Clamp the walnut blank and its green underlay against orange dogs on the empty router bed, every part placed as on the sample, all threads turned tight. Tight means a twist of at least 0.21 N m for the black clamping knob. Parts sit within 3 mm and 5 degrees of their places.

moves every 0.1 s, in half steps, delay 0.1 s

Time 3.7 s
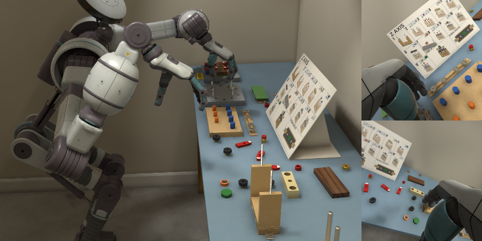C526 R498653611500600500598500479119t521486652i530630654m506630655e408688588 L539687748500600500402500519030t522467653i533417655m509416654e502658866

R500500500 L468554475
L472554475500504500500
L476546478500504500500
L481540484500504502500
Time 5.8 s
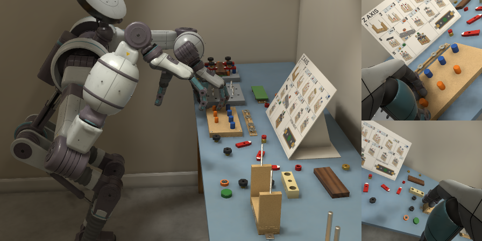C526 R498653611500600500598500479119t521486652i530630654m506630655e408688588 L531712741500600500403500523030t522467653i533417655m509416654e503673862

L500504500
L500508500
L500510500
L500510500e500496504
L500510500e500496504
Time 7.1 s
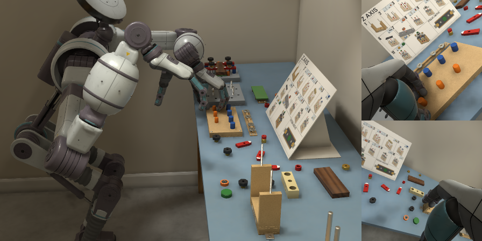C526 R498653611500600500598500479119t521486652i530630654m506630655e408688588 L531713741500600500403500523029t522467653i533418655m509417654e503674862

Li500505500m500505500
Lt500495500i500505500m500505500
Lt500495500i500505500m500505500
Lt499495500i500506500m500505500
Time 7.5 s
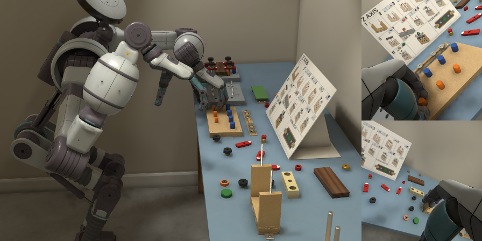C526 R498653611500600500598500479119t521486652i530630654m506630655e408688588 L531713741500600500403500523016t522460653i534424655m509424655e503674862

Lt499495500i500506500m500505500
Lt500495500i500506500m500505500
Lt500500499i500501500m500505500
Lt500498499i500503499m500501499
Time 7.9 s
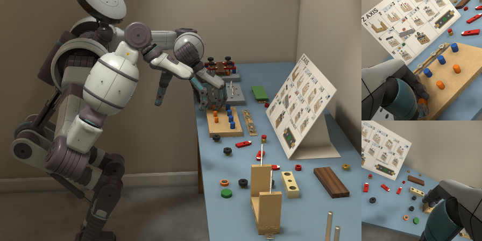C526 R498653611500600500598500479119t521486652i530630654m506630655e408688588 L531713741500600500403500523008t521457654i534429656m509429655e503674862

Lt501494498i499504498m500501498
Lt501492498i499505498
Li499504499m500502499
hold
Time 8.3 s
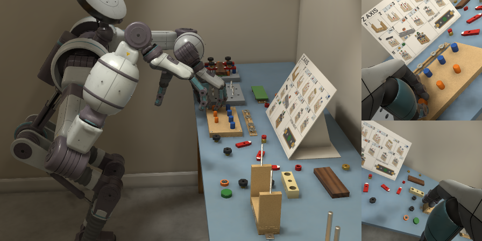C526 R498653611500600500598500479119t521486652i530630654m506630655e408688588 L531713741500600500403500523007t521456653i534429655m509429654e503674862

L500496502
L500482502i499505498m500503499
L502464504
L509454513t501493498
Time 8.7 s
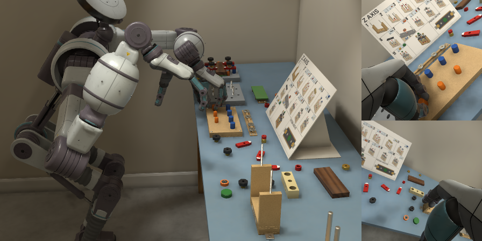C526 R498654611500600500598500479119t521486652i530630654m506630655e408688588 L531709742500600500403500523006t521455653i534429655m509429654e503672862

L519452528
L535458554e477472548
L549464573e465474567
L556474588t501494499e457484574
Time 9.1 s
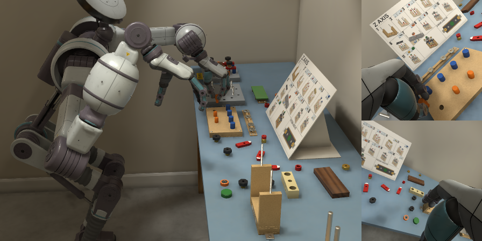C526 R498653611500600500598500479119t521486652i530630654m506630655e408688588 L538701751500600500403500523006t521455653i534429655m509429654e499667871

L558482590e455492572
L558492588t501493498e456498564
L553502579t501492498e459502554
L540512560t502491498i499505499m499503499
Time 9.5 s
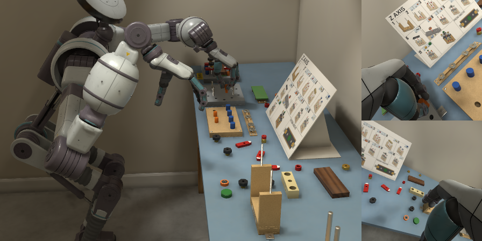C526 R498653611500600500598500479119t521486652i530630654m506630655e408688588 L549699769500600500403500523006t521455653i534429655m509429654e490666884

L526514541
L514510521i499506498
Lt501494498
Li498506498
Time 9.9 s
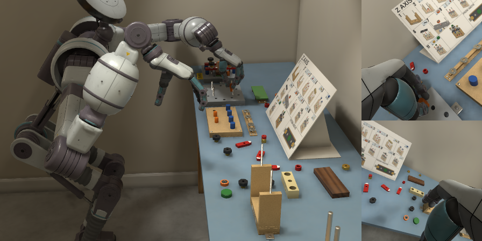C526 R498653611500600500598500479119t521486652i530630654m506630655e408688588 L553700775500600500403500523005t521454653i535429655m508430654e487667888

hold
Lm500502499
L500502496
L503504494
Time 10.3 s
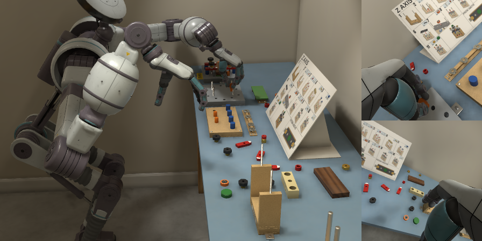C526 R498653611500600500598500479119t521486652i530630654m506630655e408688588 L553700775500600500403500523005t521455653i534429655m508430654e487667887

L503508494
L500510498
L500512500
L500512500
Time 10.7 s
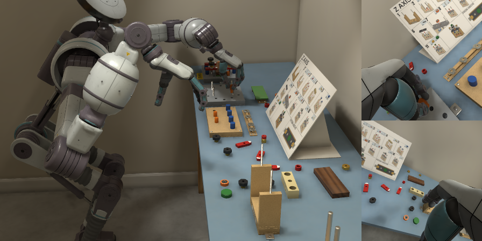C526 R498653611500600500598500479119t521486652i530630654m506630655e408688588 L553702774500600500403500523005t521455653i534429655m508430654e487668887

L500512500
L500512500
L500512500
L500512500
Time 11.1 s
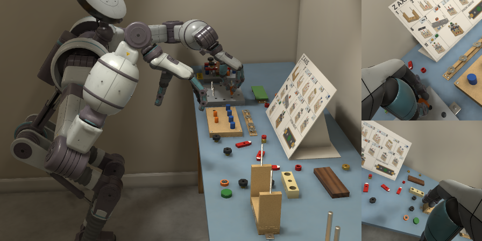C526 R498653611500600500598500479119t521486652i530630654m506630655e408688588 L553705774500600500403500523005t521455653i534429655m508430654e487670887

L498512500i499506498m500501500
L500512500
L500512500
L500512500
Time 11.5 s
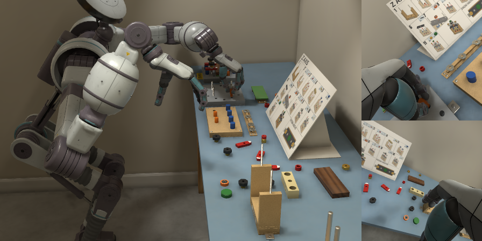C526 R498653611500600500598500479119t521486652i530630654m506630655e408688588 L553707774500600500403500523005t521455653i534429655m508430654e487671887

L500512500
L500512500e500500500
L500512500e500498502
L500512500
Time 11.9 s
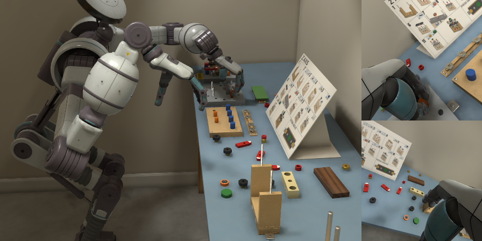C526 R498654611500600500598500479119t521486652i530630654m506630655e408688588 L553710774500600500403500523005t521455653i534429655m508430654e487672887

L500512500
L498512500
L498508500
L500506500
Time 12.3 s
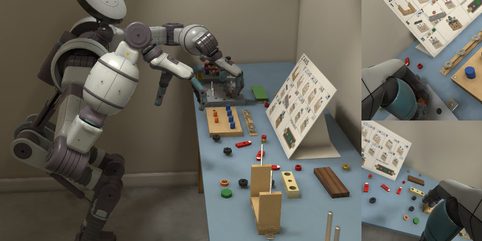C526 R498653611500600500598500479119t521486652i530630654m506630655e408688588 L553712774500600500403500523005t521455653i534429655m508430654e486673888

L500504500t502492498i498507497
hold
hold
Lt501497499i499504499
Lt500501500i500501500m500501500
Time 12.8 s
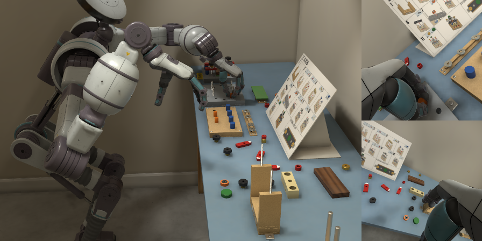C526 R498653611500600500598500479119t521486652i530630654m506630655e408688588 L553712774500600500403500523005t521455653i534429655m508429654e486673887

Li500499500m500499500
Lt500501500
Lt500501500i500499500m500498500
Lt500502500i500499500m500498500
Lt500505500i500495500m500494500
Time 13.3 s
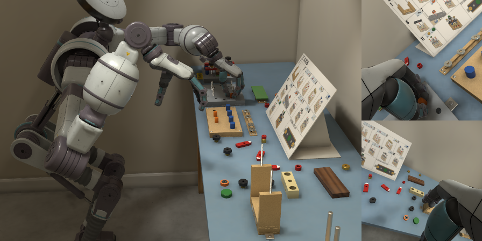C526 R498653611500600500598500479119t521486652i530630654m506630655e408688588 L553712774500600500403500523009t520456653i534427655m508428654e486673888

Lt501505500i499493499m500493500
Li499495499m501494500
Li500499500m501499500
hold
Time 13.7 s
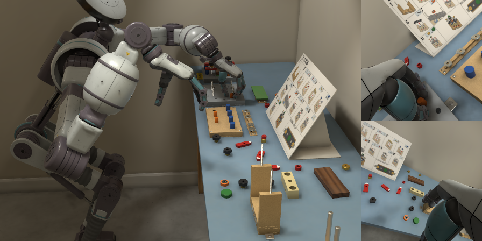C526 R498653611500600500598500479119t521486652i530630654m506630655e408688588 L553712774500600500403500523020t521461653i533421654m509421654e486673887

L500498500
L500490500i500501500
L500476498
L495466489
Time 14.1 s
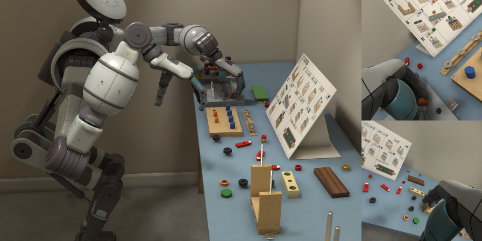C526 R498653611500600500598500479119t521486652i530630654m506630655e408688588 L553710774500600500403500523019t521461653i534422655m509422654e487672887

L488460475
L480462454e527478470
L472464433e539478453
L467472423e544484444
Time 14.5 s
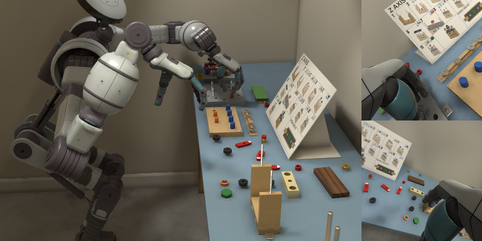C526 R498653611500600500598500479119t521486652i530630654m506630655e408688588 L549703765500600500403500523019t521461653i534422655m509422654e492668881

L465484422e544492438
L470496433e535496447
L479502450
L487502471
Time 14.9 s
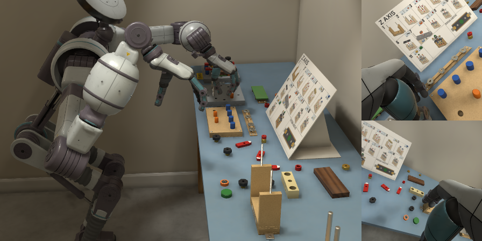C526 R498653611500600500598500479119t521486652i530630654m506630655e408688588 L543701751500600500403500523019t521461653i534422655m509422654e500667870

L493504489
L498502498
hold
hold
R500496500 L500496500
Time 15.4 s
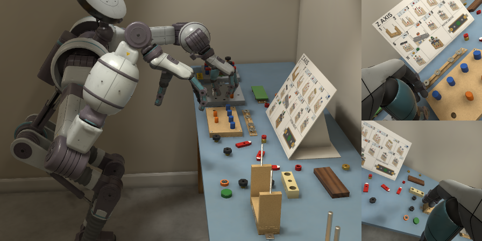C526 R498653611500600500598500479119t521486652i530630654m506630655e408688588 L543701750500600500403500523019t521461653i534422655m509422654e500667869

R498488500e504492500 L500486500e497522494
R498474500e504480500 L500472500e495530487
R498462500e504468500 L498462500e492524483
R498452500e502456500 L500452500e492508483
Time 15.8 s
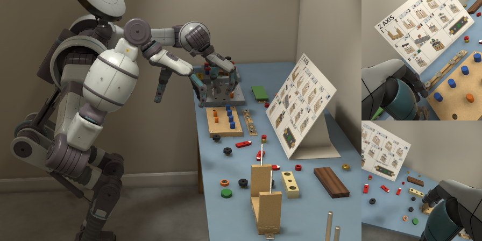C526 R498649611500600500598500479119t521486652i530630654m506630655e409684588 L543696750500600500403500523019t521461653i534422655m509422654e500671867

R500442500500500498500e502446498 L500444500e492498481
R500444500e502446498 L500446500e494492483
R500452500e502454498 L500452500e493488485
R500462500e500460500 L500462500e493484489
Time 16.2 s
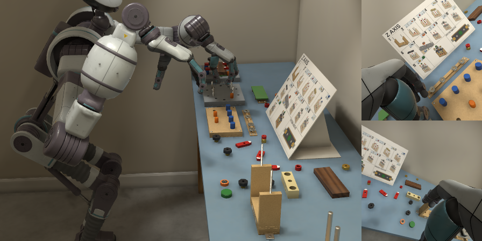C526 R498637611501600500598499479119t521486652i530630654m506630655e409673588 L542685750500600500403500523019t521461653i534422655m509422654e498670863

R500460500e500460500 L500460500e493482491
R500460500e500460500 L500462500e493480491
R500458500e502458500 L500458500e493480489
R500458500e500458500 L500458500e493480489
